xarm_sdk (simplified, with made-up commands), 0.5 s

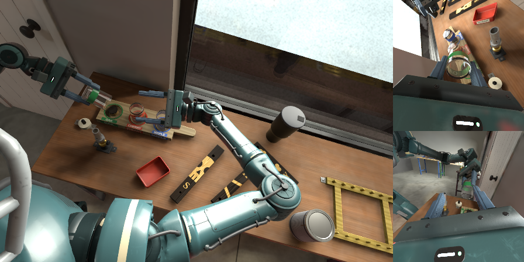R 418 -170 214, 0 100 -1, 94 0 34, 67. L 469 -2 171, -7 -82 -57, -54 52 -66, 51. Base. Camera 65 -269 783, 45 -11 -89, 4 -99 14
right.set_servo_cartesian([418.4, -170.3, 213.8, 91.6, -70.3, 178.5])
right.set_gripper_position(521)
left.set_servo_cartesian([469.1, -1.9, 171.0, -130.9, -28.6, -162.6])
left.set_gripper_position(393)
base.move(0.0, 0.0, 0.0)

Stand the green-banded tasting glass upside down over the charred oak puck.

right.set_servo_cartesian([418.1, -169.9, 213.7, 91.2, -70.2, 179.0])
left.set_servo_cartesian([478.2, -11.5, 157.6, -150.9, -17.5, -158.8])
left.set_gripper_position(368)
base.move(-0.1, -0.2, 0.0)
